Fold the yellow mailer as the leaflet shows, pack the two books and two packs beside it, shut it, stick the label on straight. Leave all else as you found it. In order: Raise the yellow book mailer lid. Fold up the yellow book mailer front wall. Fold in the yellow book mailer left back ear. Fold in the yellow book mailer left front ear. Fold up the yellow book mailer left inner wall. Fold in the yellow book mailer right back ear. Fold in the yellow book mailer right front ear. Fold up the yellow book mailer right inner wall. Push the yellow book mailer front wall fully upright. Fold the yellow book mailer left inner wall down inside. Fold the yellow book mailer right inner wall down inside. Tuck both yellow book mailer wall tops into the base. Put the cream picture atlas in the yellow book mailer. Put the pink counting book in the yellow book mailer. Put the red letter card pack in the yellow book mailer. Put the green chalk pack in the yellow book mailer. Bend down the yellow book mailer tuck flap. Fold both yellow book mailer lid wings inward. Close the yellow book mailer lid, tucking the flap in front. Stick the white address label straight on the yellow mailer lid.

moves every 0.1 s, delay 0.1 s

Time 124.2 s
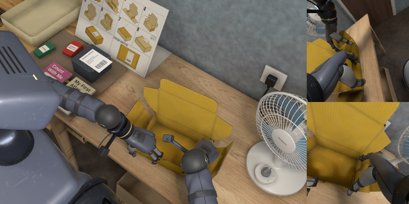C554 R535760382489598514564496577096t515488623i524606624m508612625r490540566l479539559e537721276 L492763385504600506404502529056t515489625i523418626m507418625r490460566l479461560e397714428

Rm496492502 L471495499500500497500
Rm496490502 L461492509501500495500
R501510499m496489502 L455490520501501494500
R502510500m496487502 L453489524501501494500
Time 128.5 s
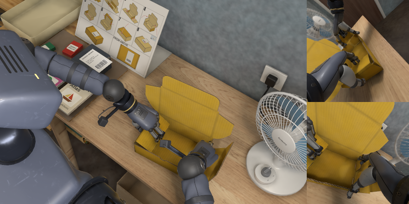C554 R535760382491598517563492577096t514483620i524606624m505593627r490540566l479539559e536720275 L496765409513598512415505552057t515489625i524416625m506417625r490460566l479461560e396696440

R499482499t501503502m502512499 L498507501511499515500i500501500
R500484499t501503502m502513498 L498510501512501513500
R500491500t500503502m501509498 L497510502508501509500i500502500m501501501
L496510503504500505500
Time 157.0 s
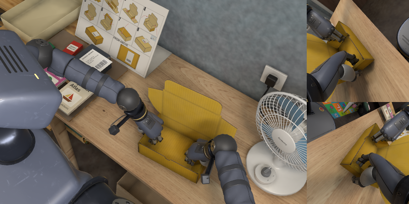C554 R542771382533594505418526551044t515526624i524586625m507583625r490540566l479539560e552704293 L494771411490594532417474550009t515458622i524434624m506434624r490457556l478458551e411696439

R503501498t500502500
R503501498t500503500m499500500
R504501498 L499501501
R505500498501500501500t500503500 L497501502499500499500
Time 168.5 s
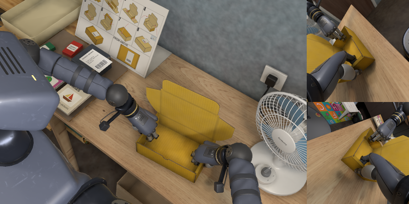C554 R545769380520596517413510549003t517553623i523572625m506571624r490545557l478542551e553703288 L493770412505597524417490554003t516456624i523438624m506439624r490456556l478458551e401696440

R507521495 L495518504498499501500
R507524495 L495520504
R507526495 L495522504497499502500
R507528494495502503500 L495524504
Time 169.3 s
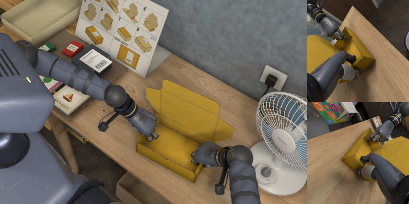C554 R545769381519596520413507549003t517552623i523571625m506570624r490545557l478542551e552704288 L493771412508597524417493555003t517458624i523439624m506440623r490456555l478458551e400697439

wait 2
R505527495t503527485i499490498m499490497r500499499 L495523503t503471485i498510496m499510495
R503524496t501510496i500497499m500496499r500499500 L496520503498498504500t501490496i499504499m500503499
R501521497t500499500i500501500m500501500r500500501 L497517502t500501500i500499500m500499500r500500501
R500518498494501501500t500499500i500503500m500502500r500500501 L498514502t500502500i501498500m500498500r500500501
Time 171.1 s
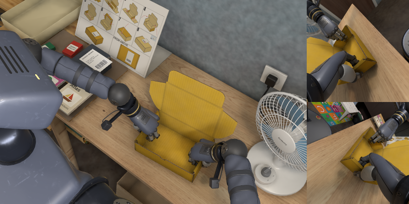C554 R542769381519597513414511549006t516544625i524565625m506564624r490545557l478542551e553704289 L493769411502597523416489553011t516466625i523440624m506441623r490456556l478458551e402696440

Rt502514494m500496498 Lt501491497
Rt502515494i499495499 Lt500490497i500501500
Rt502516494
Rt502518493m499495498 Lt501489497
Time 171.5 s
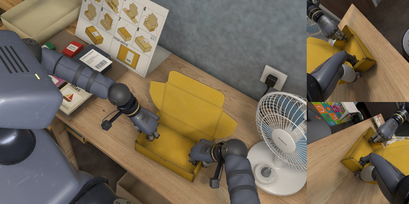C554 R542769381519597513414511549005t517544624i523564625m507563624r490545557l478542551e553704289 L493769411502597523416489553009t517465625i523440624m506441623r490456556l478458551e402696440

Rt502519492i500495498
Rt502520492 Lt501489496
R499501501500501499500t500509496i500497499m500498500r500495508l501497508 L500501499501500501500t500488496r500503509l501503508
R499501501499501498500t500514494i499494499m500495499r500495506l501497506 L500502500502500503500t501480492i499505499m500506498r500503507l501503506
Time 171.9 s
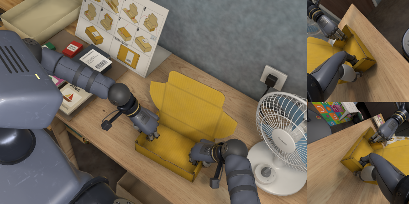C554 R542769381520597513414511549005t517544625i524564625m506563624r490545557l478542551e553704289 L493769411502597524416489553008t517464625i523440624m506441623r490456556l478458551e402696440

R499501500499501497500t501521490i499490497m500491497r500498501l501499502 L500502500503500504500t502473488i499510497m500510496r500501502l500501501
R500503499498502496500t502522489r500501497l501501498 L499503500503500505500r500499498l500500498
R501503499498502496500t502521490l501501498e502497503 L499504500503500505500m499510496r500499497l501499498
R502503499498501497500t501514494i499494499m499495498r500501497l500501498 L498503501503499505500l501499498
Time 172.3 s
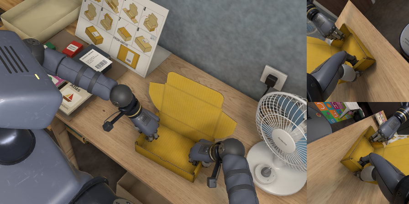C554 R542770381524596510415516551004t516544624i524564625m507563624r490541560l479540555e553704290 L493770411496596527417482553004t517460624i523441624m507442623r490459560l478460555e404696440

R502503499498501497500t501515494l500500498 L497503502502500503500r500499497l500499498
R503504499497502496500t501518493i499492498m499493498r500501497l500500498 L497502503500501499500i498510496l500500498
R503504499498502496500t502520491i498490497m500491497l500501498 L496501503497501497500
R504504498t502522489i498488496m500490496 L497500503496501496500m499511495r499499499l500499499
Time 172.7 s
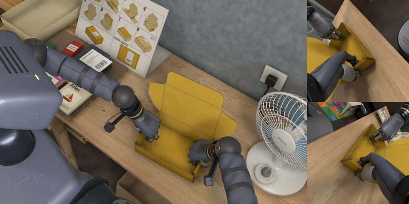C554 R542770381529596507417521552005t516545624i524565625m506564624r490542557l479540553e553703291 L493770411495596529417479553004t517460624i523441624m506441624r490457557l479459552e406696439

Rt502522490l500501499 L497499503497501495500
R504503498499500501500i499489497 L497499503497501495500t502478490l500499499
R504503498500500501500t503523489i499488497m499489496 L498499503497501497500
R504503498t503524488 L498500502
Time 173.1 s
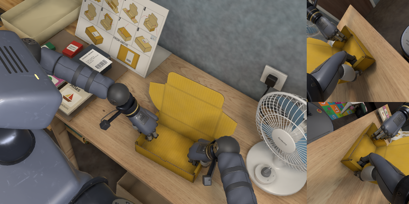C554 R542770381529595507417521552004t516545624i523564625m506564624r490543556l478542551e553703291 L492769411503597524417489555003t516459623i523440624m505441624r490457556l478458551e401696440

Ri498487496
Rt503523489m500489496 L498501502500499500500
hold
hold
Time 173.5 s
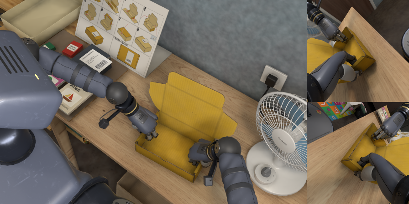C554 R543770381528596508417520552004t516545624i523564625m506564624r490543556l478542551e553703291 L492769412505597522417491556003t516459623i523440624m505441624r490457556l478458551e400696440

R505504498501500504500t503520491i499490497m500491497 L498504502501500501500t501483493i499510497m500510496
R505505497504499507500t502517492m500492497 L498506502501500502500t500486494i499509497m500508496
R505507497503499506500t502516493i499491498m499492498 L498507502t500487495i499508497
R505509497501499503500t502514494 L498507502t500489496
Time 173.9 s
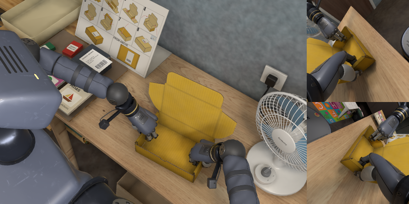C554 R543770381521597512415512552004t516545624i524564625m507564624r490543556l478542551e553703289 L492770412504597523418490556004t516459623i523439624m505441624r490457556l478458551e400696440

R505510497500500502500i499492498m499493498 L498508502t500490496i500507498m500508497e500500500
R505512497t502514495 L497510502500499501500m500507497e499500500
R505514497499500501500i499493498m500494498 L497512503499499501500t500490497m500507498
R505516496499500501500t500514494i499494498m500495498 L497514502499500501500t500491497i499506498m500506498
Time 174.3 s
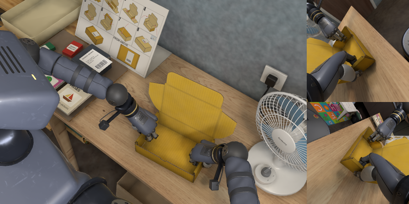C554 R542770381519597514415509551004t516544624i523564625m506563624r490544556l478542551e553703289 L492770412505597523417491555004t516460623i523440624m506441623r490456556l478458551e401696440

R505518496 L497516503i499505498
R505519497 L496517503499500501500t501487495i499502499m500503499
R505521496498501502500m500496499 L496519503
R506522496 L496520503i500502500
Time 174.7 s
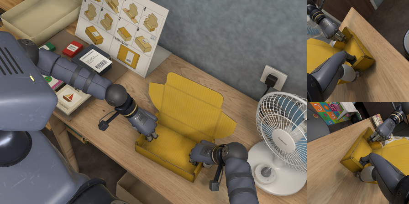C554 R542770382519597516414508551005t516543624i523563625m506563624r490544555l478542551e552704289 L493771411507597522417493556005t516461624i523441624m506442623r489456555l478458551e400696440

R506522496498500502500 L496520503
hold
hold
hold
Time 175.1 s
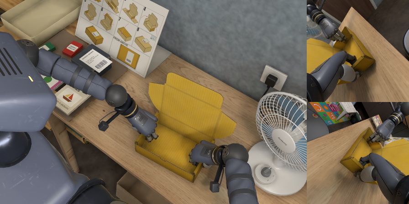C554 R542771382518597517414507550005t516543624i523563624m506562624r490544555l478542551e552704289 L493771411507597523418493556005t516462624i523441624m506442623r489456555l478458551e401696439

hold
R506518495496501500500 L495516503499499503500
R506514495495502498500t502525489i499491497m500492497 L495512504500498505500t502477490i499507497m500507497r500501502l500500501
R506511495495502498500t504536480i498484494m499486494r500499501l501500501 L495509503501497506500t504466482i498513495m500513494
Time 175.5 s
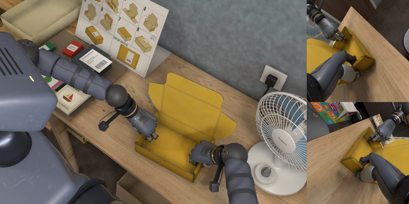C554 R542770382520597516414509550005t516543624i523563625m506563624r490544555l478542551e552704289 L493771412506597524418491556005t516461624i523441624m506442623r489456555l478458551e401696440

R506507495495501498500t504537478i498482494m499484493 L496505503501497505500t505464480i498515494m499515493
R506504495495501497500 L496502503501497505500r500500501l501500500
R506501496496501497500i497481493 L496499503502498505500m499516492
R506501496497501498500m499483492l500500499 L496499504t505467481i497517493
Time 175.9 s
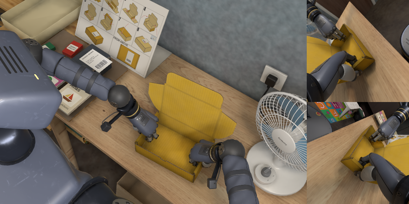C554 R543770381524596511415515551003t516546624i524565625m506564624r490543556l478542551e553703290 L492771412499596526417485553003t516458623i524439625m505440624r489457556l478458551e402696440

Lm500518491
L495502504
hold
Rt504532481i498482493m499484493 Lt502470483i498516493m496516492
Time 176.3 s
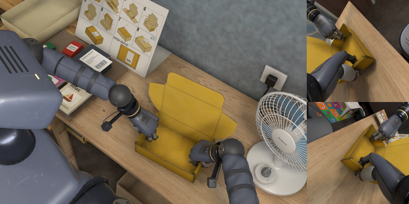C554 R543770381524596510415516551004t516546623i523565625m506564624r490543556l478542551e553703290 L492770412499596527417484553004t517458623i523439625m509439624r490457556l478458551e403696440

R506505496t503528485i498484495m499486495 L496506504t501475487i498514495m496514494
R506507496t502525487i498486495m499487495 L496508504500499502500t501478489i498512496m497513495
R506509497499501499500t502523489i499487496m499488496 L496509503t501480491i498512496m499512495
R506511497499501500500t502521490m500489496 L496510503500499501500t501482492i498511496
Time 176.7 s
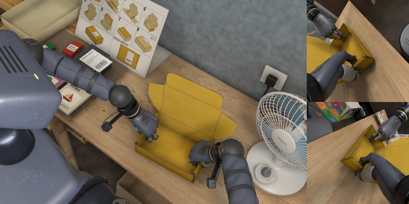C554 R543770381525596511415516551004t516546624i523565625m506564624r490543556l478542551e553703290 L492771412499596526417484553004t516458623i523438625m506439624r489456555l478458551e403696440

R506513497499500501500t502520491i499488497m500490497 L496513504t501483492i498510496
R506516496i498490497m500491497 L496515504500500501500t501483492i499509497m500510496
R506518496t501520491 L495517504t502482492i499507498m500508498
R506520496498501501500m499492497 L495520504499499502500
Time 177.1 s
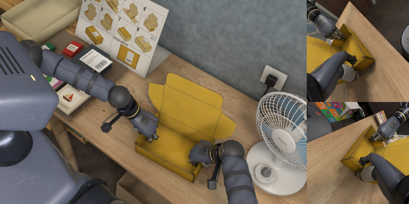C554 R543770381524596513415515550004t516545624i523564625m507563624r490543555l478542550e553703290 L492771411501596527417486553004t516460623i523440624m506441623r489456555l478458551e403697439

R506523496t501519491r500500501 L495522504498499502500t501482493m499507498
R506524496i499491498 L495524504
R506525496497500501500m500493498 L494525505
Li500505499
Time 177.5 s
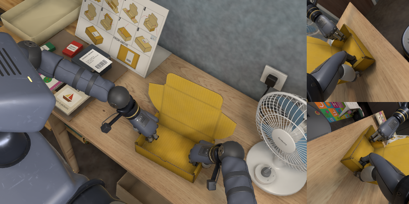C554 R542771382524596514415514551004t516544624i523563625m506562623r490543554l478542550e552704290 L493772411502596526416487553004t516461624i523441624m506442623r489457554l478458551e403697439

R507524495 L494524505499499503500
hold
hold
hold
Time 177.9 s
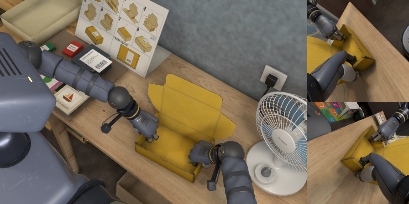C554 R542771382524596514415514550004t516543624i523563625m506562623r490543554l478542550e552704290 L493772411502596527417487554004t516461624i523441624m506442623r489457554l478458551e403697439

hold
R505520496497501502500 L494520504498499502500
R503516496 L495516503
R502513497497500503500 L496512503497499502500
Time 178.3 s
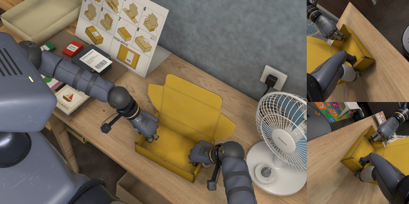C554 R542771382523596514415513551004t516543624i523563625m506562623r490544555l478542550e552704290 L493772411502596526417487554004t516461624i523441624m506442623r489457554l478458551e403697439

R500509498498500503500 L497508502497500501500
R498506498 L498504502498500500500
R496503498499501502500 L498501501498500499500
R489502497499502502500 L494501502498501499500
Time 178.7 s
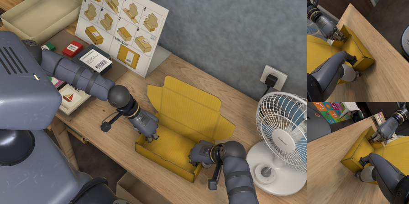C554 R542771381521597513415512551004t515543624i523563625m506562624r490544555l478542550e552704289 L493771411502597525417488554004t516461624i523441625m506442624r490456555l478458551e402697439

R483502495500504501500 L489501502499503500500
R480502493500505501500 L487501501499505500500
R480502493500505501500 L488501501499505500500
R481502494500505501500e499500494 L489501501499504500500
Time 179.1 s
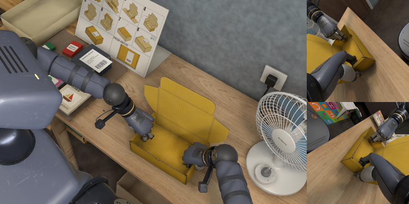C554 R536771379521597512418511556005t516543624i523563625m506562624r490544555l478542550e552704286 L488771412504597524420489559005t515461624i523441625m506442624r490456555l478458551e398695440

R482502494499504501500 L489501501499504500500
R481502494499504501500 L489501501499505500500
R482502495500505501500 L489501502499505500500
R488502497 L493501501
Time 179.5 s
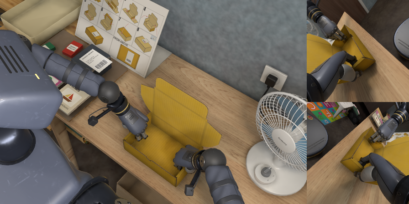C554 R528771377522597510422511561004t516543624i523563625m506562624r490544555l478542550e551705284 L483771413506597523425489565005t515461624i523441624m506442624r490456555l478458551e394693441

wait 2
R499502500
Rt501515494i500494498m500495498 Lt501486495i499504499m500504498
R498502501t500505498i500498499m500498499 L501501499t500495498i500501499m500502499
R497501501t500499500i500501500m500501500 L502500498499500500500t500501500i500499500m500499500
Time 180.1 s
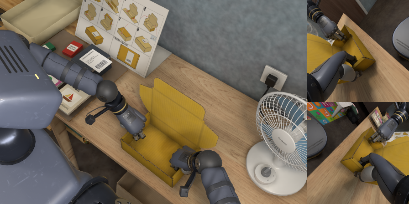C554 R526771376522597510423511562005t516542624i523563625m506562624r490544555l478542550e551705283 L482771413506597523425489566005t515462624i523441625m506442624r490456555l478458551e392692441

R497501501500500502500t500499500i500503500m500502500 L503500498t500502500i500498500m500498500
R497497502501500502500t500498499i500504500m500504500 L503497498499500499500t500502499i500496500m500496500
R499482501502499503500t501498499i500505500m500505500 L501481499497501497500t500502499i500495500m500495500r500500499
R501466499504500505500t500483499i500512500m500513501r500499502l500498503 L499466500496500496500t500512499i500487501m500487501r500500503l501502502e488482506
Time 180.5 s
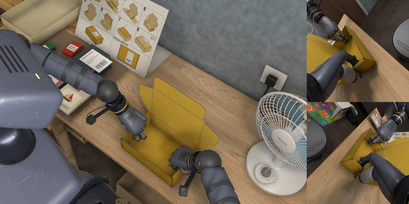C554 R525770376520597511422509562014t515537625i523566625m506565624r490543556l478542550e551705283 L483770412507597521426491566014t515468625i523438624m506439624r490457556l478458551e393693441

R504460493503505506500t500473498i500517500m500519501r500498506l500499503 L495461502495495496500t500522499i500482501m500482501r500502506l500501503e482480506
R507462486501510506500t500478499i500512500m500513501r500499504l501498506 L490463503494490498500t500518500i500487501m500487501r500501504l501502506
R510468482499513506500t500491500i500503500m500504500r500497504l501499503 L487470504494486499500t500508500i500495500r500502505
R511475481498515505500t500500501i500498501m500497501r500498504 L486478505495484501500r500501504l500500503
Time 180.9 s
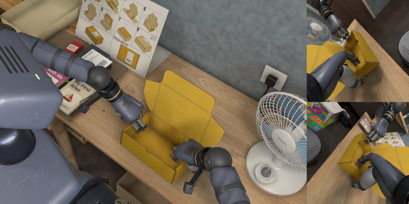C554 R527753373513598513429500570055t515513623i523582625m507582625r490542561l478539555e554698276 L480753413510598514419500559051t515487624i523421626m506422625r490458561l478461556e385685444

R511479480498517504500m500497500l500500502 L486482505495483502500t500498500r500502503l500500502
R511480480498517504500i500499500 L487482505495483502500t500499500r500500502
R511480480497516505500r500500502 L486483504496484502500r500500502l501500501
R511480480497516505500r500501502l500500502 L486483504496484501500l501500501
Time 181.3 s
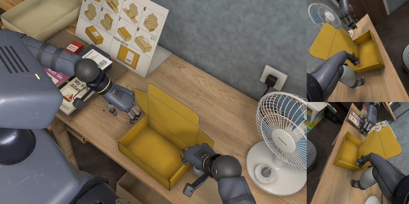C554 R532743363508599507448498586050t515514624i523580626m507579625r490540564l478539558e554689264 L474745415505599509407502536049t515486624i523421625m506421625r490460565l478461559e376682443

R511480480498517504500 L486483505496484501500
R510480480498517504500l501500501 L486483505495484502500
R511480480497516504500 L486483504495484502500
R510481481497515504500 L487484504496485502500
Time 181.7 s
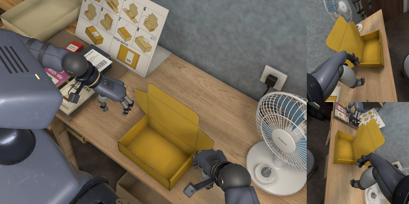C554 R536734354503600502472498596050t515514624i523580625m507579625r490540566l479539559e553677254 L468737417502600503401501512049t515486624i523421625m506421625r490460566l479461559e368679441

R506488489498509503500 L493491503498490501500
R502497496499503501500 L498497501
hold
hold
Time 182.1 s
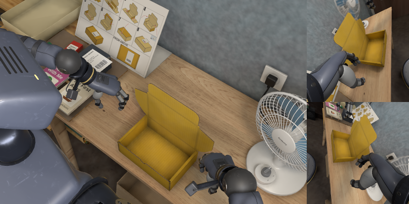C554 R538730350500600500483500599050t515514624i523580625m507579625r490540566l479539559e551670248 L465734417500600500400500500049t515486624i523421625m506421625r490460566l479461559e364677440

hold
hold
L499500499
R500499500 L499500499
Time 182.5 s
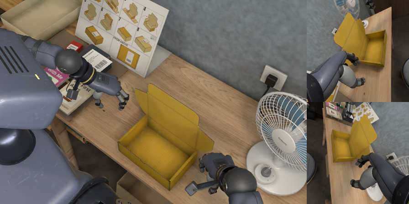C554 R538730350500600500483500599050t515514624i523580625m507579625r490540566l479539559e551670248 L465734417500600500400500500049t515486624i523421625m506421625r490460566l479461559e364677440

hold
hold
hold
R500503500 L500502500
R500509500e500507499 L500509500e500506501
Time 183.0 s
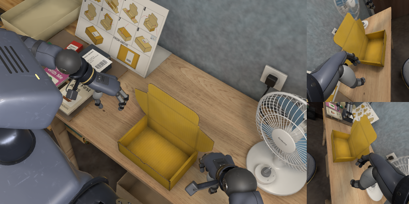C554 R538730350500600500483500599050t515514624i523580625m507579625r490540566l479539559e551670248 L465734417500600500400500500049t515486624i523421625m506421625r490460566l479461559e363677439

R500518500e500515499 L500517500e500515501
R500523500e500521499 L500523500e500522500
R501524500e500522499 L500524500e500523500
R500521500e500521499 L500521500e500522500
